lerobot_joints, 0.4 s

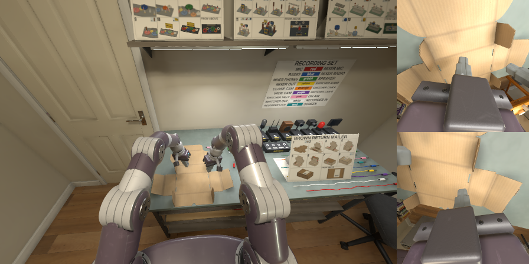R joints -5 39 13 92 17 35 -28, 496 -111 98, 1 17 -99, 33 -93 -16, 0. L joints -12 51 14 68 22 46 -23, 553 23 86, -1 -27 -96, -34 -90 26, 0. Torso joints 764. Base. Head -5 40. Camera 30 -8 790, 77 -7 -64, -8 -100 0
{"right_j1.pos": -5.3, "right_j2.pos": 39.3, "right_j3.pos": 13.0, "right_j4.pos": 92.2, "right_j5.pos": 17.2, "right_j6.pos": 35.0, "right_j7.pos": -27.9, "right_grip.pos": 0, "left_j1.pos": -12.0, "left_j2.pos": 50.9, "left_j3.pos": 14.4, "left_j4.pos": 67.5, "left_j5.pos": 21.6, "left_j6.pos": 46.3, "left_j7.pos": -23.1, "left_grip.pos": 0, "t1.pos": 763.8, "forward.pos": 0.0, "left.pos": 0.0, "turn_left.pos": 0.0, "pan.pos": -4.9, "tilt.pos": 39.6}

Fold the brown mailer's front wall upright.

{"right_j1.pos": -8.5, "right_j2.pos": 26.6, "right_j3.pos": 18.8, "right_j4.pos": 112.8, "right_j5.pos": 16.9, "right_j6.pos": 21.7, "right_j7.pos": -51.2, "right_grip.pos": 1, "left_j1.pos": -17.7, "left_j2.pos": 53.6, "left_j3.pos": 17.8, "left_j4.pos": 64.8, "left_j5.pos": 30.5, "left_j6.pos": 41.6, "left_j7.pos": -50.8, "left_grip.pos": 0, "t1.pos": 766.3, "forward.pos": 0.0, "left.pos": 0.0, "turn_left.pos": 0.0, "pan.pos": -4.9, "tilt.pos": 39.6}
